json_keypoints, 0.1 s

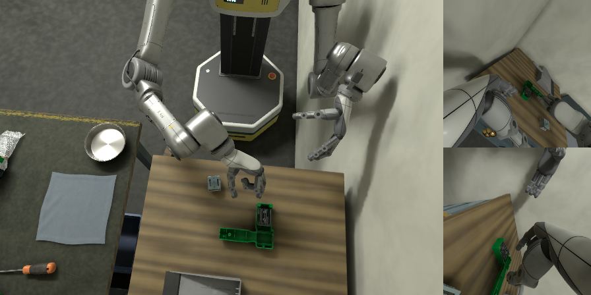R 773 49 94, 72 8 -69, -5 100 6, 32, tips 13 17 134, 17 84 136, 7 47 80, -11 43 71. L 611 194 159, 32 -87 -37, -80 -46 39, 104, tips 9 10 133, 25 -112 135, 6 -113 135, -11 -113 131. Camera 924 -3 936, -31 -4 -95, -10 100 -1
{"right": {"points": [686.8, 39.3, 176.0, 774.8, 23.3, 91.9, 772.0, 75.2, 95.3], "thumb": [13.1, 17.2, 134.1], "index": [16.6, 84.3, 135.5], "middle": [6.8, 46.6, 79.9], "ring": [-10.7, 43.3, 71.0]}, "left": {"points": [572.4, 297.9, 203.5, 562.2, 164.8, 183.0, 660.6, 222.2, 134.7], "thumb": [8.8, 9.9, 133.1], "index": [24.9, -112.5, 134.8], "middle": [6.5, -112.5, 135.3], "ring": [-11.4, -113.2, 131.3]}}

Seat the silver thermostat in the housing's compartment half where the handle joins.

{"right": {"points": [659.1, -4.0, 170.6, 746.9, -17.0, 85.7, 741.9, 34.7, 88.6], "thumb": [13.0, 17.3, 134.1], "index": [16.7, 84.8, 135.5], "middle": [6.8, 46.7, 79.7], "ring": [-10.6, 43.2, 71.1]}, "left": {"points": [572.3, 298.0, 203.5, 562.2, 164.9, 182.8, 660.6, 222.5, 134.7]}}
